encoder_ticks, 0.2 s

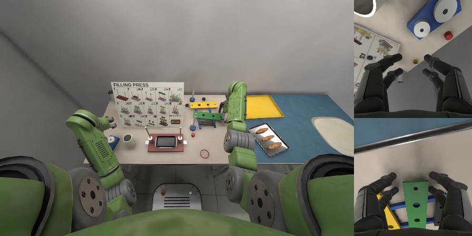R joints 15 17 45 38 136 125 -49, 585 -330 863, 0 0 -100, -99 17 0, 69, tips 18 -42 146, 18 42 146, -18 43 146, -18 -42 146. L joints 29 -28 55 103 136 125 47, 441 400 973, 43 25 -87, -50 87 0, 45, tips 18 31 147, 18 -31 147, -18 -31 147, -18 31 147. Torso joints 719. Base. Camera 105 -1 1554, 56 0 -83, -1 -100 0
2216,2243,2555,2486,3599,3469,1491,69,18,-42,146,18,42,146,-18,43,146,-18,-42,146,2380,1732,2673,3217,3596,3465,2581,45,18,31,147,18,-31,147,-18,-31,147,-18,31,147,719,0,0,2048

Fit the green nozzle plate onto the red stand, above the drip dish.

2215,2293,2520,2456,3620,3437,1455,69,18,-42,146,18,42,146,-18,42,146,-18,-42,146,2380,1732,2673,3218,3596,3465,2581,45,18,31,147,18,-31,147,-18,-31,147,-18,31,147,719,0,0,2048
